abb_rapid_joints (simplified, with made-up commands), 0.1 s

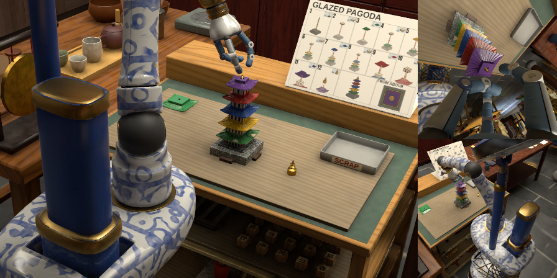R joints -42 23 -38 91 -14 74 100, 510 -11 1084, 0 -46 -89, 0 -89 46, 38, tips 0 16 120, 28 16 147, -28 16 146. Torso joints 523. Base. Camera -944 -722 1777, 76 42 -50, 50 -87 4
MoveAbsJ [-41.6,23.2,-37.9,91.2,-13.7,73.6,99.7], v10, fine, tool0;
g_MoveTo 37.6;
Set_thumb [0.0,16.1,120.0];
Set_index [28.0,16.0,146.8];
Set_middle [-27.9,15.9,146.5];
Set_torso [523.3];
Set_base [0.0,0.0,0.0];

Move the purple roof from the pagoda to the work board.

MoveAbsJ [-41.5,24.4,-37.6,94.2,-13.4,69.8,100.9], v150, fine, tool0;
Set_thumb [0.0,15.9,120.9];
Set_middle [-27.9,15.9,146.4];
Set_base [-0.1,0.0,0.0];
